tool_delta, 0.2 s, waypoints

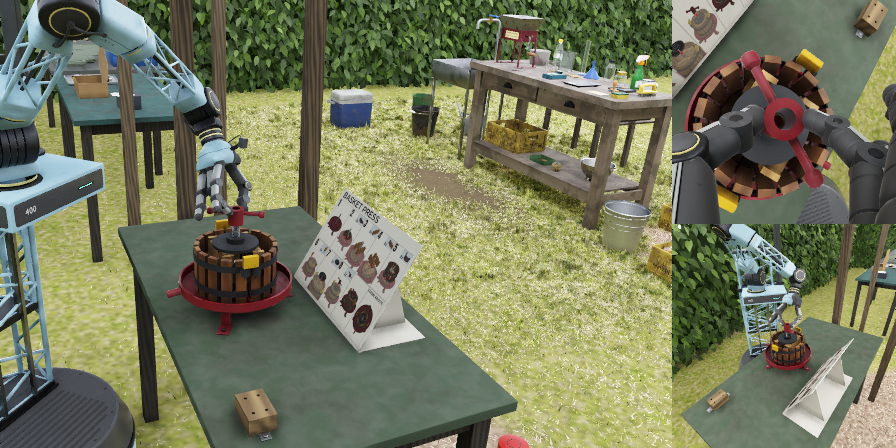R -223 628 1588, 38 80 -46, -56 -20 -80, 31, tips 0 -28 175, 30 97 176, 0 26 178, -30 103 174. Base. Camera 909, 2 38 92, 100 -6 0

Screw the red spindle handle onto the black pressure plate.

R500498498488495516485t500523491i500500500m500463483r500505496 B500500500
